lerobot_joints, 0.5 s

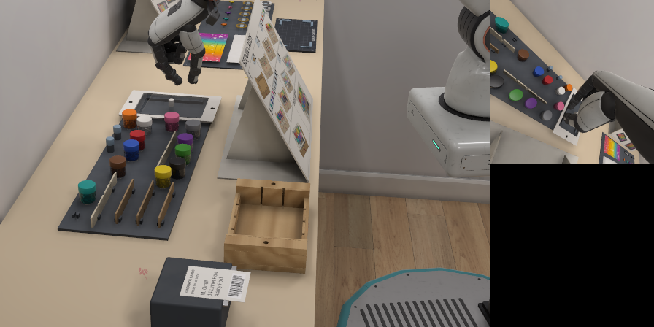R joints 4 25 94 -41 44 16, 699 -109 152, -21 -20 -96, 95 -29 -15, 1, tips 21 50 176, 23 83 178, 9 62 105, -14 57 94, -30 55 85. Torso joints 524. Base. Camera 801 1549 859, -13 -86 -49, -99 13 2
{"j1.pos": 4.0, "j2.pos": 25.2, "j3.pos": 94.5, "j4.pos": -41.4, "j5.pos": 44.1, "j6.pos": 15.8, "grip.pos": 1, "thumb_x.pos": 21.1, "thumb_y.pos": 49.8, "thumb_z.pos": 176.4, "index_x.pos": 22.5, "index_y.pos": 82.9, "index_z.pos": 178.0, "middle_x.pos": 8.9, "middle_y.pos": 62.0, "middle_z.pos": 105.4, "ring_x.pos": -14.0, "ring_y.pos": 57.1, "ring_z.pos": 93.8, "little_x.pos": -30.0, "little_y.pos": 55.5, "little_z.pos": 84.7, "t1.pos": 523.5, "forward.pos": 0.0, "left.pos": 0.0, "turn_left.pos": 0.0}

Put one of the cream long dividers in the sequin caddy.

{"j1.pos": -5.6, "j2.pos": 38.4, "j3.pos": 82.7, "j4.pos": -50.3, "j5.pos": 52.4, "j6.pos": 27.9, "grip.pos": 1, "thumb_x.pos": 21.1, "thumb_y.pos": 49.7, "thumb_z.pos": 176.4, "index_x.pos": 21.7, "index_y.pos": 83.9, "index_z.pos": 178.4, "middle_x.pos": 8.8, "middle_y.pos": 62.0, "middle_z.pos": 105.2, "ring_x.pos": -14.1, "ring_y.pos": 56.9, "ring_z.pos": 93.2, "little_x.pos": -30.3, "little_y.pos": 55.5, "little_z.pos": 84.3, "t1.pos": 523.6, "forward.pos": 0.0, "left.pos": -0.1, "turn_left.pos": 0.0}
